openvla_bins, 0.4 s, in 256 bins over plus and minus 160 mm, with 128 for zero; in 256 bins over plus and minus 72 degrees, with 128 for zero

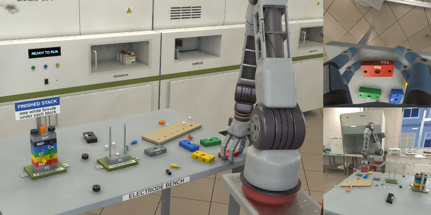R 276 178 1633, -8 92 37, -74 19 -64, 78, tips 18 -49 147, 18 45 147, -18 46 147, -18 -46 147. Base. Camera 699, 3 -95 -32

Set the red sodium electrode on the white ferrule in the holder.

128 128 128 128 128 128 101 128 136 128 128 110 125 128 111 125 128 145 125 128 128 128
